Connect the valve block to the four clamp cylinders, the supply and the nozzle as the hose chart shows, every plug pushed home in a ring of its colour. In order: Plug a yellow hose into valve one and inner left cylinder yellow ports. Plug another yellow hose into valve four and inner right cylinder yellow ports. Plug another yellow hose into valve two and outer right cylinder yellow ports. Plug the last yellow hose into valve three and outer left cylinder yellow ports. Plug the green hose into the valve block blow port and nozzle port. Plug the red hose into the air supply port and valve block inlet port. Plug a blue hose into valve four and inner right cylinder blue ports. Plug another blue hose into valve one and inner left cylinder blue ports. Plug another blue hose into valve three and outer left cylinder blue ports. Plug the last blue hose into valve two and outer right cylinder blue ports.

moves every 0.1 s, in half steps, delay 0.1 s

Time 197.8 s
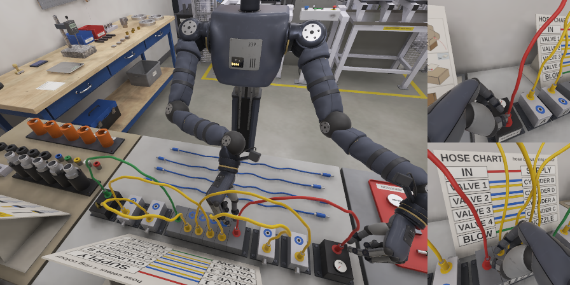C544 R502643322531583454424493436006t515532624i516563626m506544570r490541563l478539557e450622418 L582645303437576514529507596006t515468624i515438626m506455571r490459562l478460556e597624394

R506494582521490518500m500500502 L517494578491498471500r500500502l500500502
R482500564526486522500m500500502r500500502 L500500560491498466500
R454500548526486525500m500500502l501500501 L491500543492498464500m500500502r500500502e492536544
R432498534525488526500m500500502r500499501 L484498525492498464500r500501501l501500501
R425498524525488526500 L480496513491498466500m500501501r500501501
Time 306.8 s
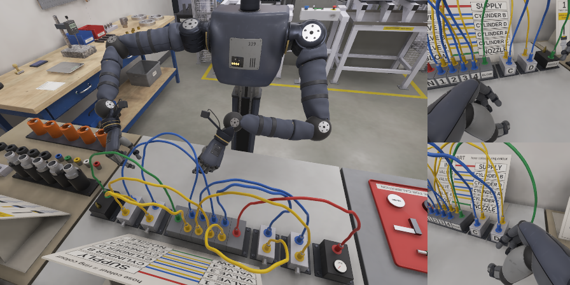C544 R416641376557581485480495402018t515524624i515570626m507543574r490540566l478539559e386575484 L472654376444582511519500598017t515476624i515431625m506456574r490460566l479461560e585627395

R508488593506504509500 L527488540499504492500e514496501
R507490585506504509500 L524488535499504492500
R506490572507502508500 L520490530500504493500
R504492555506502505500 L516492522500504493500
R503494540 L514494515
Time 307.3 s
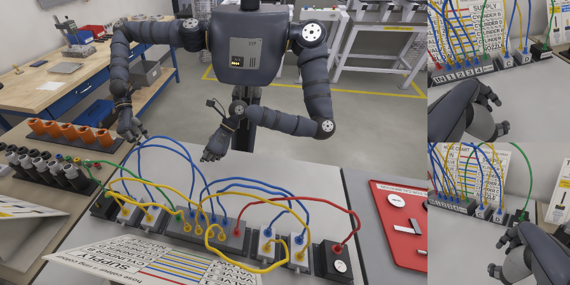C544 R418638399549586487476499403018t515524624i515570626m507543574r490540566l478539559e389567504 L479651386450586512523500597017t515476624i515431625m506456574r490460566l479461560e588627395

R502498521502500501500 L507498508
R501500506
L500500500500502500500
hold
hold
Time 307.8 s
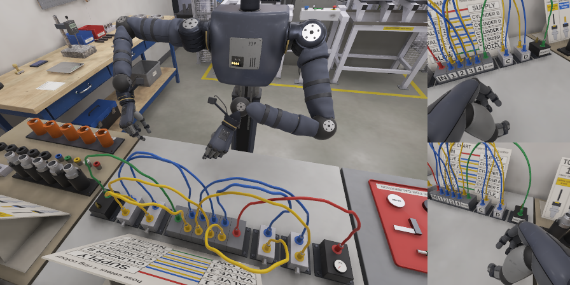C544 R418638403549587488476500403018t515524624i515570626m507543574r490540566l478539559e390566506 L481650388452587512524500597017t515476624i515431625m506456574r490460566l479461560e589627395

hold
hold
hold
hold
hold
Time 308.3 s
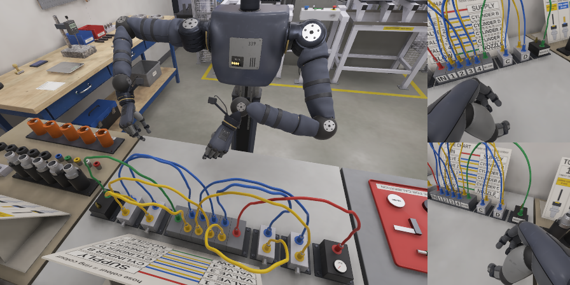C544 R418638403549587488476500403018t515524624i515570626m507543574r490540566l478539559e390566506 L481650388452587513524500597017t515476624i515431625m506456574r490460566l479461560e589627395

hold
hold
hold
hold
hold
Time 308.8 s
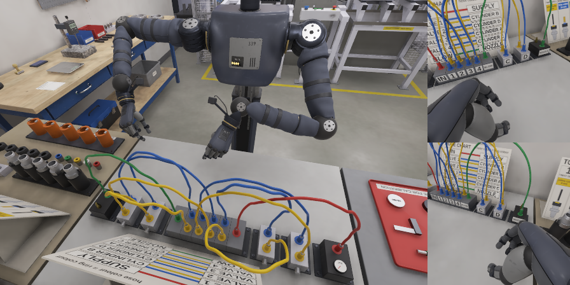C544 R418638403549587488476500403018t515524624i515570626m507543574r490540566l478539559e390566506 L481650388452587513524500597017t515476624i515431625m506456574r490460566l479461560e589627395

hold
hold
hold
hold
hold
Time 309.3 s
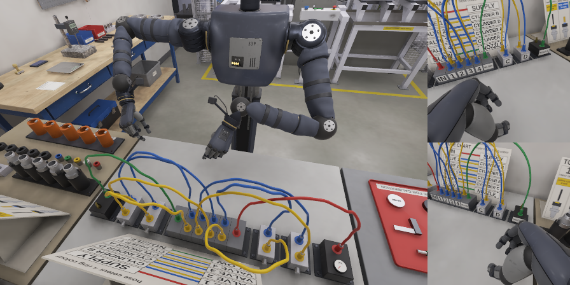C544 R418638403549587488476500403018t515524624i515570626m507543574r490540566l478539559e390566506 L481650388452587513524500597017t515476624i515431625m506456574r490460566l479461560e589627395

done
